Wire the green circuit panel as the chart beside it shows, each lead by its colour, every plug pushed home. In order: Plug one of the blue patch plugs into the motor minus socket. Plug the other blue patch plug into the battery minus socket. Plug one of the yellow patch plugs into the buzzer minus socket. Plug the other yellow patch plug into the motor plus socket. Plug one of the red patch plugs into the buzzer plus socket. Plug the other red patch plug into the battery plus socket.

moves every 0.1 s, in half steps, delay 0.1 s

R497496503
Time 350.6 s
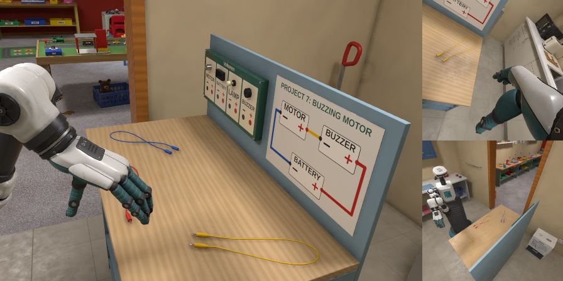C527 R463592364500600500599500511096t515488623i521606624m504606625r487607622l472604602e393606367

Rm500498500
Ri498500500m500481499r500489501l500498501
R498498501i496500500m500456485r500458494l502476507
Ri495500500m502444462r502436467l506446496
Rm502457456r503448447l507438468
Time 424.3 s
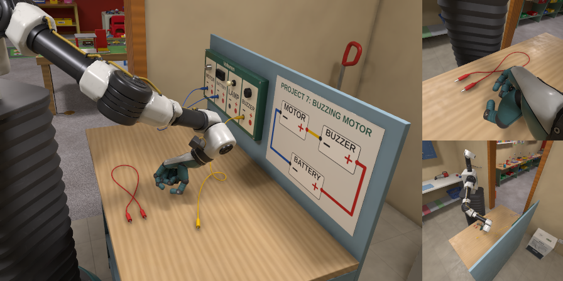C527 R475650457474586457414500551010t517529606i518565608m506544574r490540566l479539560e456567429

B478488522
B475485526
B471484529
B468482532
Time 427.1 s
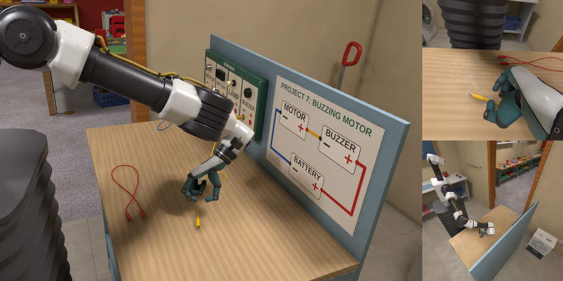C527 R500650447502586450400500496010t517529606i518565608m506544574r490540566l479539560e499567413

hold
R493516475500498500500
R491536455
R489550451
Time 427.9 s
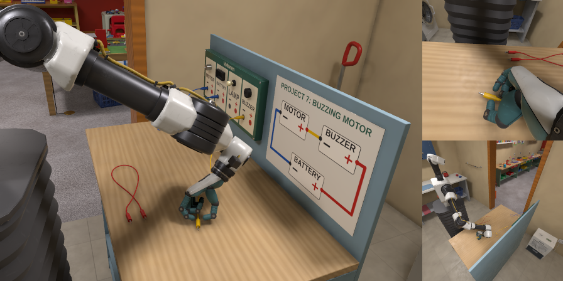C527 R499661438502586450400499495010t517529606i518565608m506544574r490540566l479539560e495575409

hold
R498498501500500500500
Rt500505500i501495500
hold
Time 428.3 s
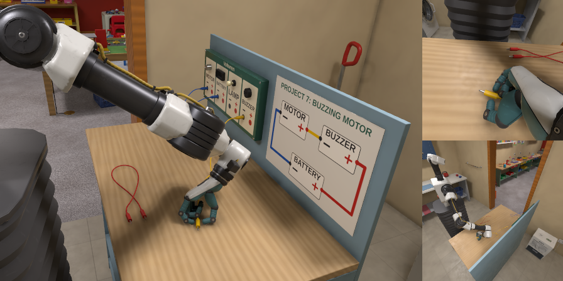C527 R499663438503587450400500494010t518529606i518565607m506544574r490540566l479539560e494576409

hold
Ri500495500
hold
Rt499502500i500496500
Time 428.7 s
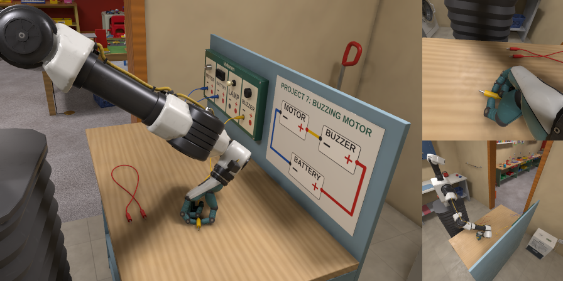C527 R499663439503587450400500494002t518534606i519559608m506544574r490540566l479539560e494576409

Rt499499500i500499500
Rt500502498i501497498m500500499r500500499l500500499
Rt500506497i501493497m501500497r500500497l500500497
Rt500509496i501491496l501500497
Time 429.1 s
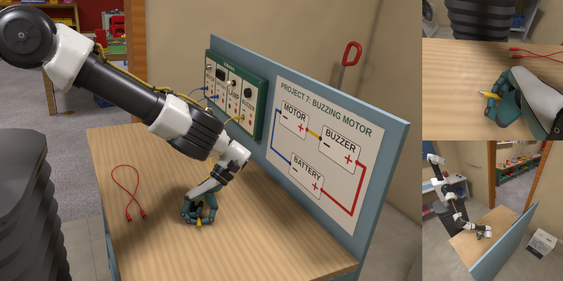C527 R499663438503587450400500494001t518534606i519557607m506544573r490540565l478539559e494576409

Rt500506498i501494498m500500497r500500497
Rt500507497i501494497m500500497r500500497l501501498
Ri501493497m500500497l501500498
Rt500508496i501492496m500500497r500500497l500500498
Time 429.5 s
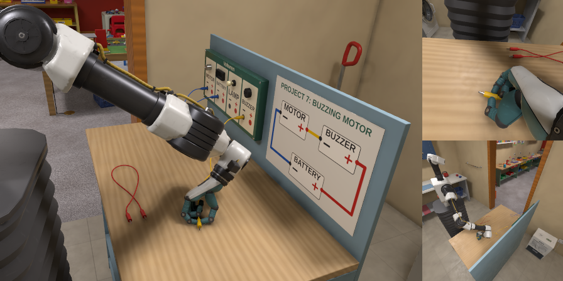C527 R499663438503587450400500494000t518535606i519556607m507544569r490540561l479540556e494576409

Rm500500497r500500497l500500498
Rm500500497l500500498
R498490501m500500497r500501497l500501498
R498478501
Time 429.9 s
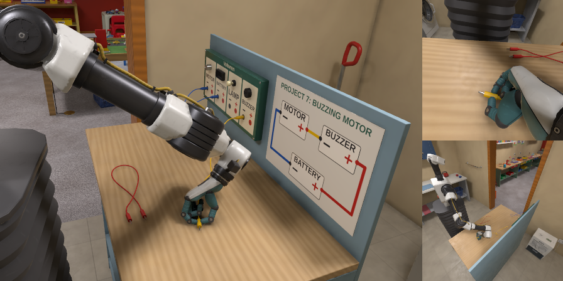C527 R499662439503587450400500495000t518535606i519556607m507544565r490540558l479540553e495575409

R498462501t500507497i501493497m500501498l500501498
R498446501t501504498i501496498r499501499
R500436500t501503499i501497499r499502499l500501499
R500434500i501497498
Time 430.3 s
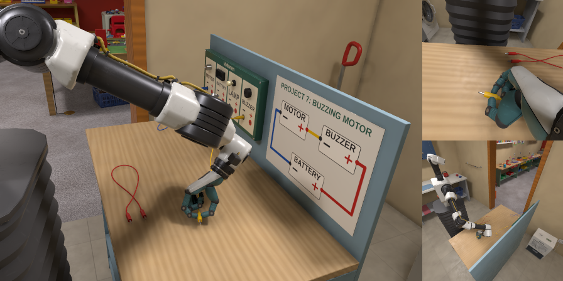C527 R499654439503587450400500494001t518535606i519556608m507545563r490541556l478541551e500564409

R498442501i501496498
R496454501
R496468501t500503498i500497498
hold
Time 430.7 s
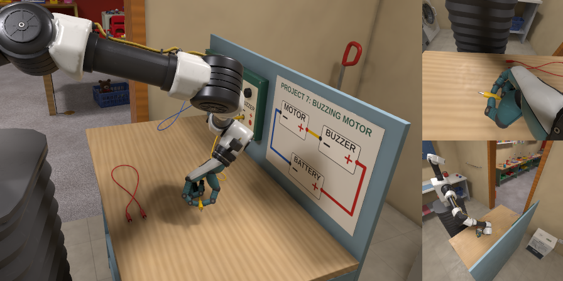C527 R499646439503587450400500494001t518534606i519556608m507545563r490542556l478542551e504549414

hold
hold
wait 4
R497494497
hold
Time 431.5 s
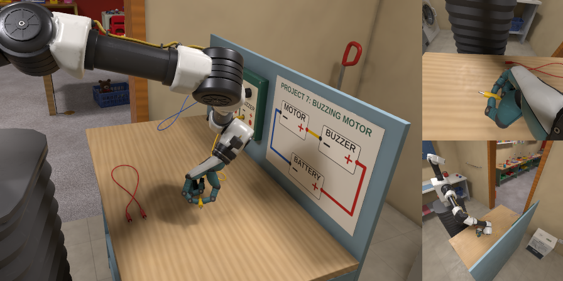C527 R499645439503587450400500495001t518535606i519557608m507545563r490542556l478542551e504548415

hold
R497496499
hold
B501500500
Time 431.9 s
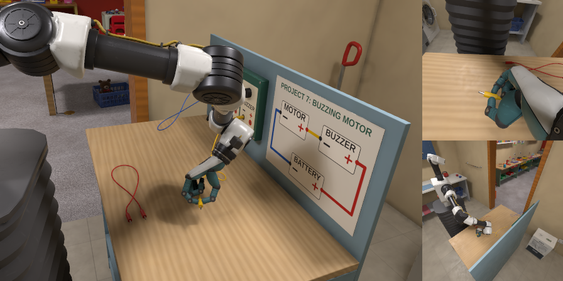C527 R499645439503587450400500495001t518535606i519557608m507545563r490542556l478542551e504548415

B504502499
B508504497
B513506495
B518508494
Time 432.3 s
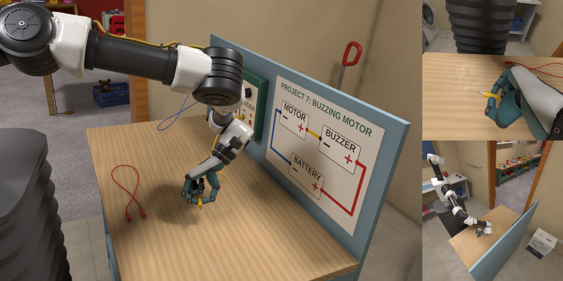C527 R498646440502587450400500495001t518535606i519557608m507545563r490542556l478542551e503548417

B523510493
B527511492
B531513490
B534515489
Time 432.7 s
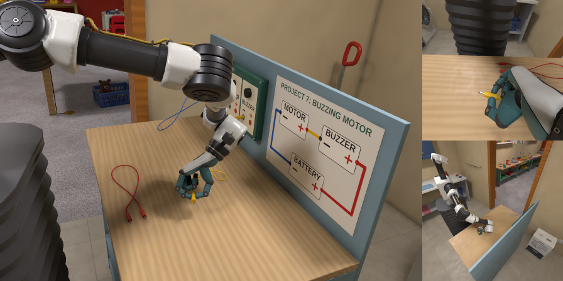C527 R493645446501587450400500497001t518535606i519557608m507545563r490542556l478542551e496548424

B538516487
R496494499 B542518486
B545519485
B547520485
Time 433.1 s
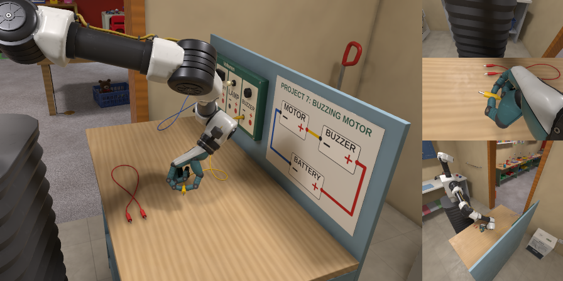C527 R484645456499587450400500501001t518535606i519557608m507545563r490542556l478542551e487548434

B551521484
B552522483
B554523482
B556524482
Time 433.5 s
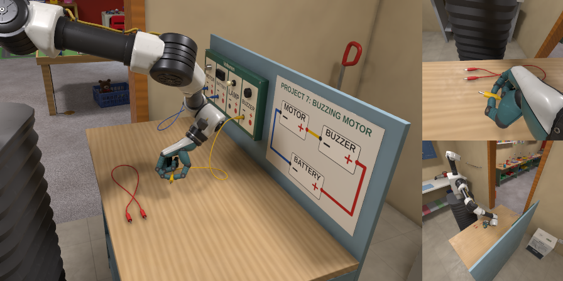C527 R474645470497587450400500506001t518535606i519557608m507545563r490542556l478542551e476548448

B557524482
B558524481
B558524481
B558524481
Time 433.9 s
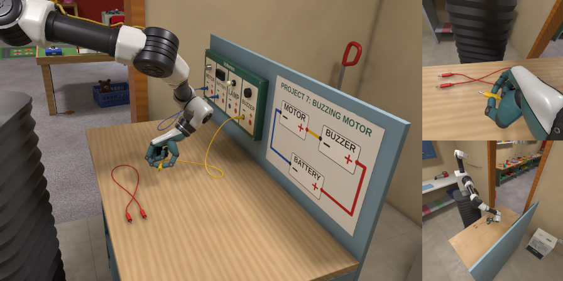C527 R464645486494587450401500511001t518535606i519557608m507545563r490542556l478542551e464548464

B558524481
B558524481
B556524482
B553523483
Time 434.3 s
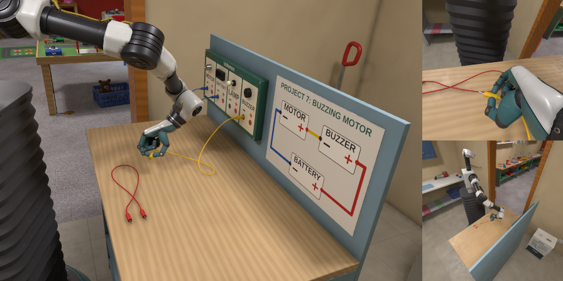C527 R454645503492587451401500517001t518535606i519557608m507545563r490542556l478542551e453548481

B552522483
B549521484
B548520484
B545519485
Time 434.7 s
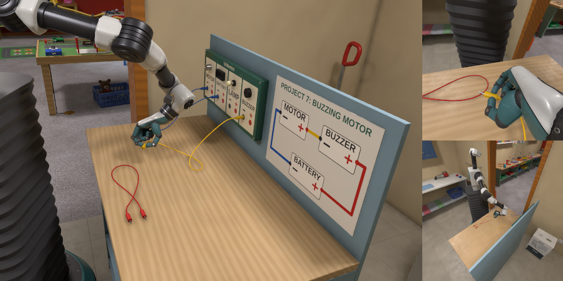C527 R446645519489587451402500522001t518535606i519557608m507545563r490542556l478542551e444548496

B542517487
B538516488
B534515489
B530513490
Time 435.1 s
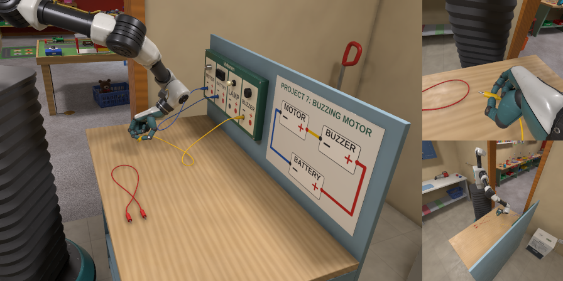C527 R441645532487587451403500525001t518535606i519557608m507545563r490542556l478542551e438548508

B526511492
B522509493
B516507494
B512506495
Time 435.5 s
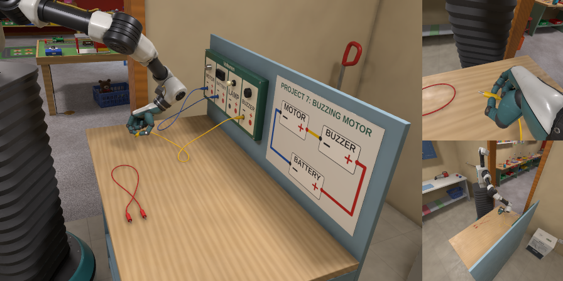C527 R437645539486587452404500528001t518535606i519557608m507545563r490542556l478542551e434548515

B508504497
hold
hold
hold
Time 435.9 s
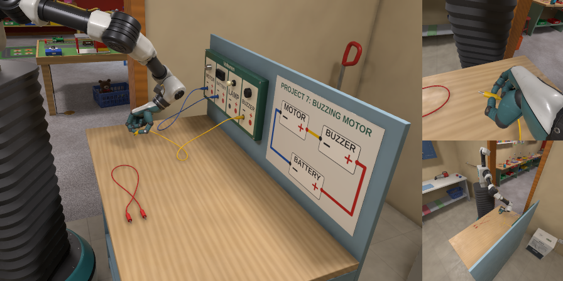C527 R436645541486587452404500528001t518535606i519557608m507545563r490542556l478542551e434548517

hold
hold
Rt499502499i501496497m500500501
hold
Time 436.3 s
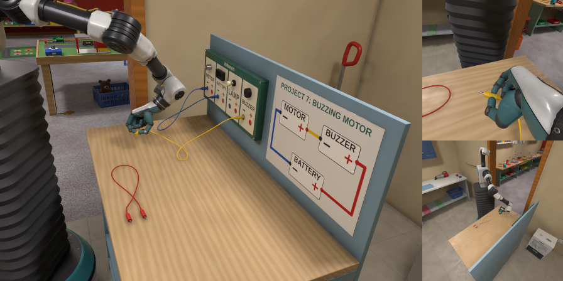C527 R437645541486587452404500528001t518535606i519557607m507545563r490542556l478542551e434548517

hold
hold
R508494504486512490500
R516490509472524480500
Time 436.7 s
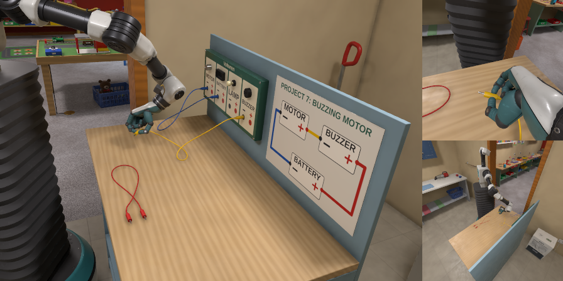C527 R437645541486586452404500529001t517534606i519556607m507545564r490542556l478542551e434548517

R524488513460536469500
R524490515455542462500
R525490517454546459500
R522492520455550456500
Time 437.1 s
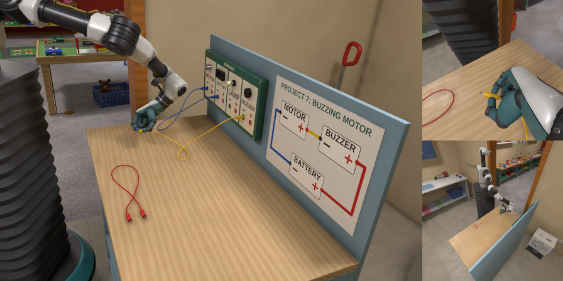C527 R442644543489574434416529546001t517534606i519556607m507545564r490542556l478542551e433552517

R520492521457554455500
R519494523461556454500
R517494524465558455500
R515494526467558454500
